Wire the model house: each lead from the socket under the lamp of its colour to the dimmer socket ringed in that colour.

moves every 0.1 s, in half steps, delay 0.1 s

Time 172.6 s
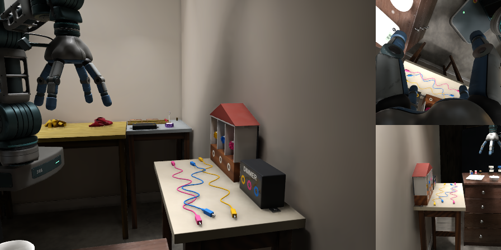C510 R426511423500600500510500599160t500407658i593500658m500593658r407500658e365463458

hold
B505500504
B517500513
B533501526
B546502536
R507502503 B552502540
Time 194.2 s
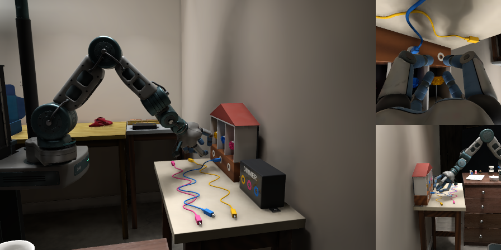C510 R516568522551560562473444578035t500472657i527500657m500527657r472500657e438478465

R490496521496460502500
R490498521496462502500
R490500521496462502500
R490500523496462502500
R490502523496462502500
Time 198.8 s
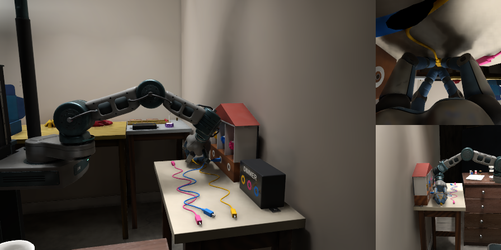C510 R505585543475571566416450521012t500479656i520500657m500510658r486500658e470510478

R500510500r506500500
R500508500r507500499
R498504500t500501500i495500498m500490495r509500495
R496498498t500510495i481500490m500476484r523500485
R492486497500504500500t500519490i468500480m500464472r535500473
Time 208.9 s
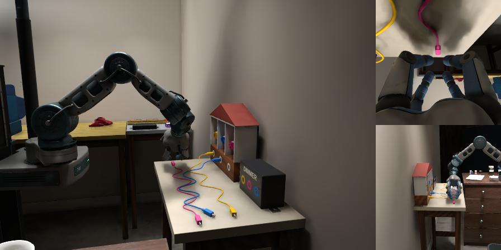C510 R485577530483571569420450532035t500473657i527500657m500527657r472500657e449489465

hold
hold
R500510504500500498500
R500520504
R498524504
R500522502
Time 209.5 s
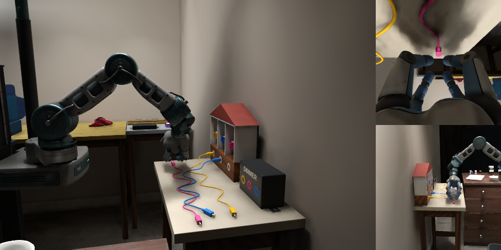C510 R485579531483571569419450532035t500473657i527500657m500527657r472500657e450490465

R500516500
R500512500
hold
hold
hold
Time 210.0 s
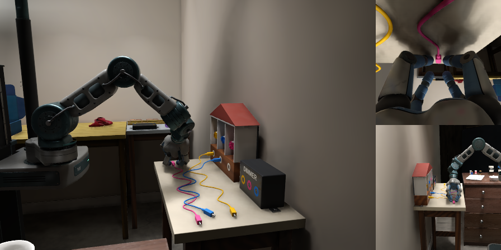C510 R485583531483571569419450532035t500473657i527500657m500527657r472500657e451492465

R500504500t500505500i496500500m500495500r505500500
R500506500
R500508500t500505500i496500500m500495500r505500500
R500508500t500505500i496500500m500495500r505500500
R500508500t500505500i496500500m500495500r505500500e500510498
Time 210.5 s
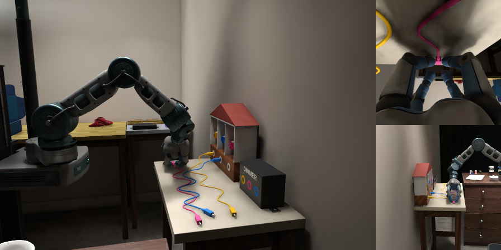C510 R485584531483571569419450532024t500478657i523500657m500522658r477500657e451493466

R500508500t500502500i496500500m500495500r505500500
R500508500t500499500i501500500m500495500r505500500
R500508500m500495500r505500500
R500510500m500495500r505500500
R500510500m500495500r505500500
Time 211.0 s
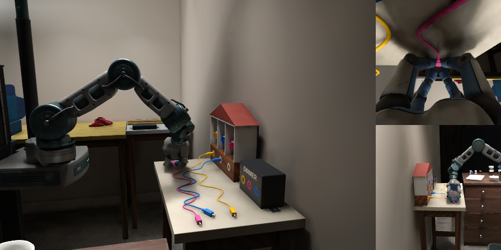C510 R485585531484570569419450531015t500481657i520500656m500515658r485500658e451494465

Rm500495500r505500500
R500510500m500495500r505500500
Ri503500501m500494499r506500499
Rt500503499i497500499m500492496r507500496
Rt500512494i483500491m500479486r521500486
R500508500t500520488i471500482m500467475r533500475
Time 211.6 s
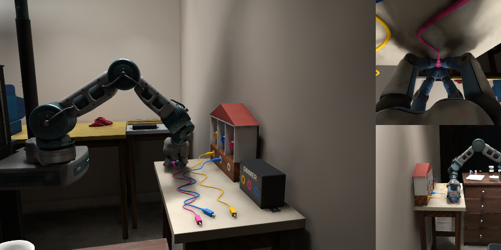C510 R485585531484570569419450532009t500481657i520500656m500510658r489500658e451494465

R502500500t500522486i467500478m500465471r536500471
R502494498t500521487i468500479r535500472
R506484494500506500500t500519489i471500482m500469475r532500475
R509476487500514500500t500513493i478500488m500475483r525500483
R518472476502524500500
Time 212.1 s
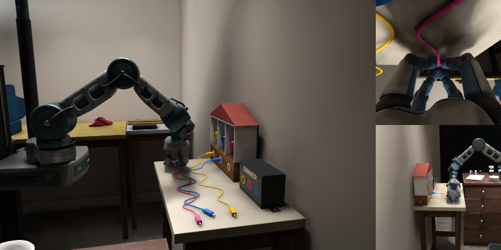C510 R486583530485571569420450534005t500483655i518500655m500508657r491500657e451493465

R526472468502534500500t500511495i480500490m500478486r522500486
R527476464502538500500t500507497i486500493m500484490r517500490
R529478464502540500500t500509496i484500492m500482488r519500488
R531480463504540500500t500508497i485500493m500483490r517500490
R531482461504540500500t500508496
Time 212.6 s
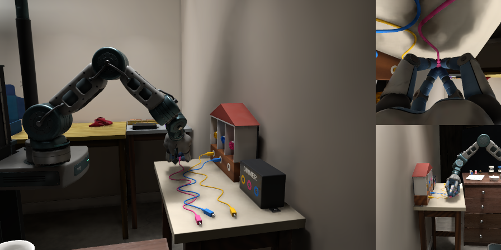C510 R493577522508569572435449556007t500482656i519500656m500508657r490500657e443486459

R531486459502538500500
R531486461502538498500t500510495i483500491m500481488r519500488
R533488463502540498500t500508496i485500492m500483489r517500489
R533488463502540498500
R533488463502540498500t500510495i483501491m500481488r519500488
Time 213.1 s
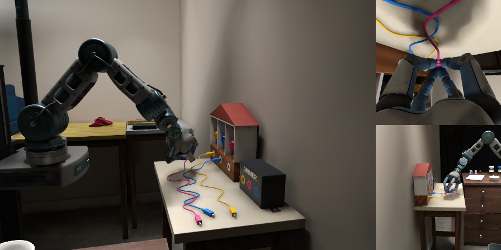C510 R503573512534567566458448574007t500482656i519500656m500508657r490500657e435481455

R533488463504540498500t500508496i485501493m500483490r517500490
R533490465502538498500
R535490465502538498500i485501492
R535492467502540498500t500511495i481501490m500480487r521500487
R535492467502540498500t500513493i478501487m500476484r524500484
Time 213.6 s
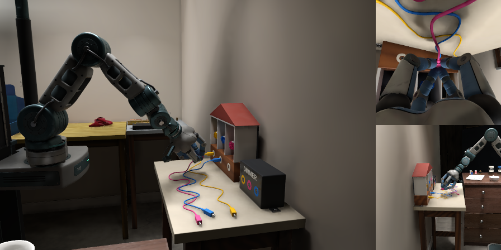C510 R512570501556565551485447583007t500482656i519500656m500508657r490500657e429477456

R536492469502540498500t500511495i481501490m500480487r521500487
R534494469500540498500t500513493i478501487m500476484r524500484
R536496471500540498500t500515492i475501485m500473481r528500481
R534496475502538498500t500518490i471501481m500470477r531500477e502500526
R531498482500534498500t500520489i468501479m500467474r533500474
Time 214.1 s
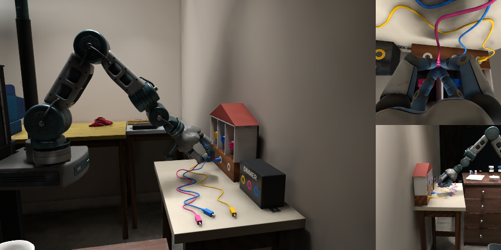C510 R522569493571564529515445583006t500483656i519500656m500508657r491500657e428474462

R523500486500528498500t500520487i467501477m500466472r535500472
R520502494500518498500t500520488i467501478
R516502497500512498500t500518490i470501480m500469476r532500476
R508500497t500515492i473501483m500472479r529500479
Rt500509496i481501490m500480487r521500487
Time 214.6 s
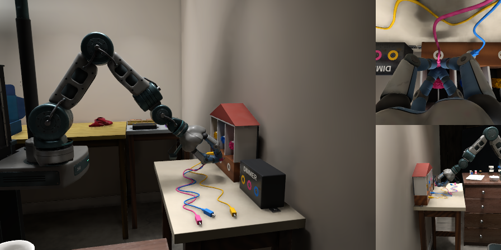C510 R528569490577562516529445578005t500484655i519500656m500508657r491500657e430474467

Rt500507497i485501492m500484490r517500490
Ri485501492
Ri485501492
R500506500498500502500i484501491m500482489r518500489
R502514500498502504500t500509496i483501491
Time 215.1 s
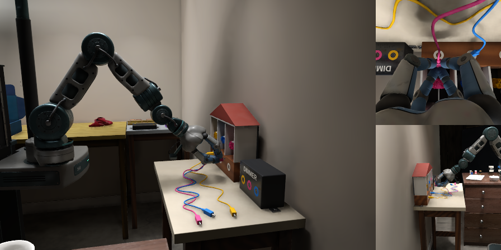C510 R528569490577562516529445578007t500482656i519500656m500508657r490500657e431475468

R502520502499502508500i483501491
R502524502497502512500i483501491
R504524500497502514500i483501491
R506520502499502512500i483501491
R508514501499502508500i483501491
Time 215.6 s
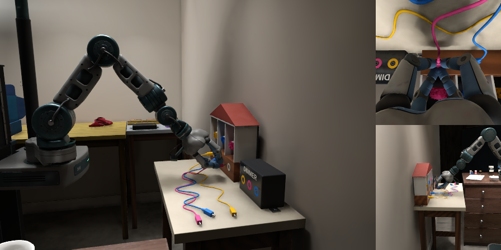C510 R528574490571569513535449579007t500482656i519500656m500508657r490500657e434476469

R508508501i483502491
R508504503i483502491
R508502503i483502491
R510500501i483502491
R510500501i483502491
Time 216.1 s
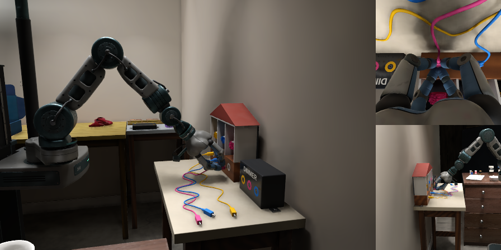C510 R531576491569571512537451579007t500482656i519500656m500508657r490500657e437477471

R508500501i483502491
R508500501500500498500i483502491
R508500503501500492500i483502491
R510500503503500486500t500510495i481502490m500480487r521500487
R510498503505500482500t500513493i478502487m500476484r524500484
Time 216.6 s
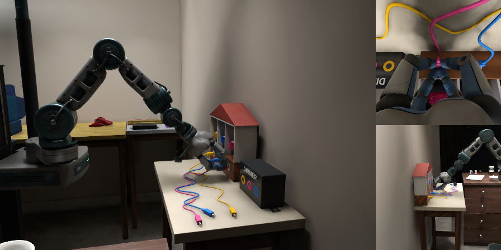C510 R532576491571569512536449578007t500482656i519500656m500508657r490500657e438478471

R510500503504500478500t500515492i474502484m500473481r528500481
R514498505504500478500t500517490i471502481m500470477r531500477
R519500507504498478500t500520489i468502478m500467474r534500474
R521498506504498480500t500522487i465502475m500464470r537500470
R519498509503500486500i465502475
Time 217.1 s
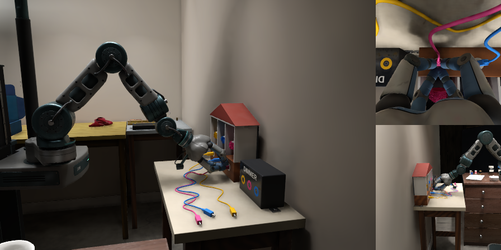C510 R534576491581556515526442577005t500483656i518500655m500507656r491500657e440481471

R523498508503500490500t500523486i466500477
hold
hold
R517496509t500517490i474500484m500472479r529500479
R511496507t500506497i491500495m500490494r511500494
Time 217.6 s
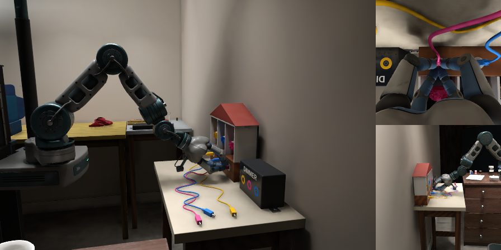C510 R534576491583553515524440576005t500484655i518500655m500507656r491500657e441482472

R506498505t500499500i501500500m500501500r499500500
R502498506t500497500i503500500m500503500r497500500
R494498502t500496500i504500500m500504499r496500499
R484496501t500490501i510500501m500515500r486500500
R474486498t500489501i511500502m500515500
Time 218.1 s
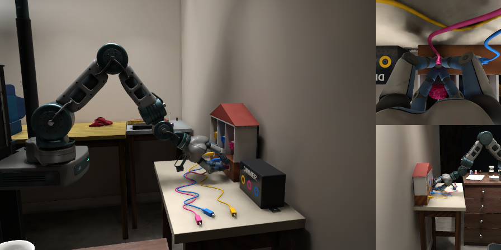C510 R533576491584551516523439576015t500478656i523500655m500512657r486500657e440482472

R471474492500502500500t500490501i505500501r489500500
R477472488500512502500t500500501i498500501m500506500
R487476483498524504500t500504501i497500501
R494478478498532504500
R496480470500536504500t500502500
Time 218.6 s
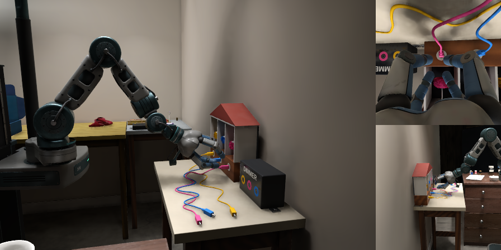C510 R527570488585553506532440573036t500472658i528500657m500526657r473500657e434477473

R497484460500538504500
R501488458500538506500
R504490456500540506500
R504490452500540504500
R502494452500538504500
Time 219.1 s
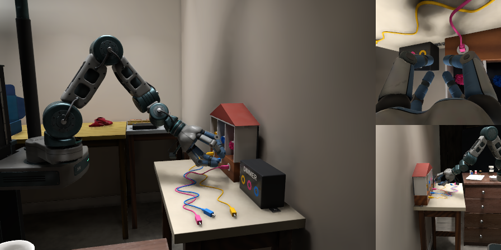C510 R527567477579557479557442558035t500473658i527500658m500527657r473500657e433475480

R504496450500538506500
R506498447500538506500
R506498449502538504500
R506500447502538504500e524520504
R506500445502536504500e526518502
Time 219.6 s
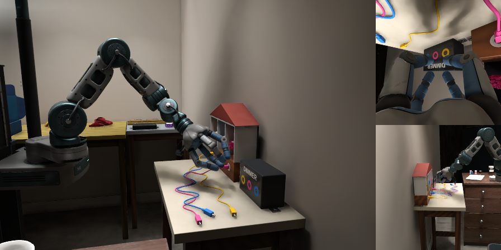C510 R528566463566561455575444534035t500473658i527500658m500527657r473500657e438476483

R506502443502536504500e532518503
R508504449504536504500e536522503
R508506447504538504500
R508506445504538504500
R508508445504536504500
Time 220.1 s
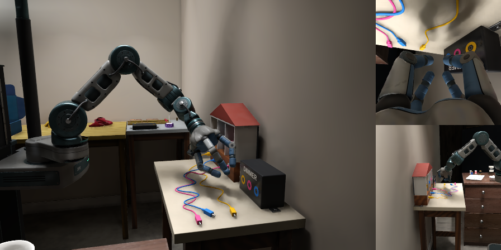C510 R529567448545565438584446505035t500473658i527500658m500527657r473500657e447482484

R508508445504536502500
R508510445504536502500
R508514447504536502500
R508518449504536502500
R508520451504536502500
